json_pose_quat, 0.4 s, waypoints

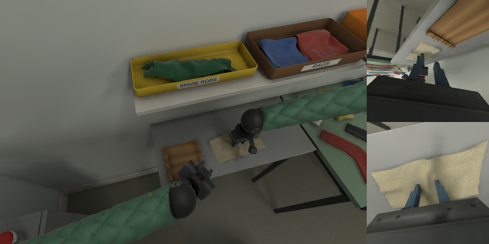R 695 -89 14, 5 0 -100, -10 99 0, 37. L 585 108 123, 49 -54 -69, 84 51 19, 30. Base. Camera 417 211 748, 52 -9 -85, -21 -98 -3
{"right": {"position": [0.695, -0.089, 0.014], "rotation": [0.026, -0.050, 0.998, -0.001], "gripper": 0.037}, "left": {"position": [0.585, 0.108, 0.123], "rotation": [0.379, 0.482, 0.782, -0.110], "gripper": 0.030}, "base": [0.000, 0.000, 0.000]}

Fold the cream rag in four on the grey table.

{"right": {"position": [0.696, -0.089, 0.012], "gripper": 0.032}, "left": {"position": [0.585, 0.107, 0.124], "rotation": [0.379, 0.482, 0.782, -0.109]}}
